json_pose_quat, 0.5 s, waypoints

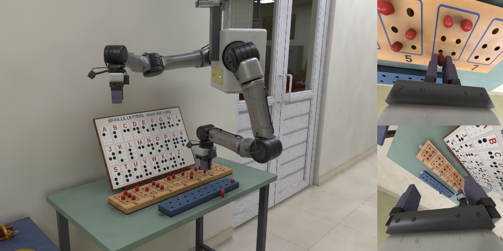R 540 177 396, 0 0 -100, 0 -100 0, 94. L 146 50 37, 0 0 -100, -82 -57 0, 14. Base. Camera 457 1499 581, -15 -96 -22, -99 15 1
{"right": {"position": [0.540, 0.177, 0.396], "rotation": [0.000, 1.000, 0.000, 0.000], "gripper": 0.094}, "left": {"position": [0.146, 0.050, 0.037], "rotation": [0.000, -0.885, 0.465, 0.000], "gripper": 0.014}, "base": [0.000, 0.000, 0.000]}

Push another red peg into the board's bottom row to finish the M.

{"left": {"position": [0.146, 0.050, 0.017], "rotation": [0.001, -0.885, 0.465, 0.000], "gripper": 0.000}}
